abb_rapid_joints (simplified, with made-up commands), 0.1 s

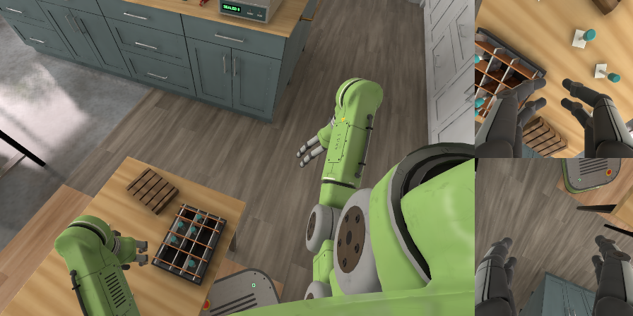R joints 36 -27 81 61 114 155 -1, 384 -414 973, 0 0 -100, 19 98 0, 126, tips 18 -74 147, 18 74 147, -18 74 147, -18 -74 147. L joints 10 -31 23 120 122 147 16, 302 231 863, 0 -1 -100, 9 100 -1, 25, tips 18 20 147, 18 -20 147, -18 -20 147, -18 20 147. Torso joints 761. Base. Camera 97 -23 1594, 51 -17 -84, -32 -95 0
T_ROB_R: MoveAbsJ [35.6,-26.7,80.7,61.4,114.2,155.0,-0.6], v10, fine, tool0;
T_ROB_R: g_MoveTo 126.1;
T_ROB_R: Set_thumb [18.5,-73.8,146.7];
T_ROB_R: Set_index [18.4,73.7,146.7];
T_ROB_R: Set_middle [-18.4,73.7,146.7];
T_ROB_R: Set_ring [-18.4,-73.7,146.7];
T_ROB_L: MoveAbsJ [9.5,-30.9,23.4,119.9,121.6,146.9,16.5], v10, fine, tool0;
T_ROB_L: g_MoveTo 24.6;
T_ROB_L: Set_thumb [18.4,20.3,146.8];
T_ROB_L: Set_index [18.4,-20.3,147.2];
T_ROB_L: Set_middle [-18.4,-20.0,146.7];
T_ROB_L: Set_ring [-18.4,20.4,146.6];
Set_torso [760.7];
Set_base [0.0,0.0,0.0];

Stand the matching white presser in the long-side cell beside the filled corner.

T_ROB_R: MoveAbsJ [35.6,-26.7,80.6,61.4,114.1,155.0,-0.5], v10, fine, tool0;
T_ROB_L: MoveAbsJ [26.1,-33.5,25.9,119.1,122.1,145.0,1.9], v800, fine, tool0;
T_ROB_L: Set_thumb [18.4,19.8,146.8];
T_ROB_L: Set_index [18.4,-19.8,147.1];
T_ROB_L: Set_ring [-18.4,20.0,146.7];
Set_base [0.1,0.1,0.0];
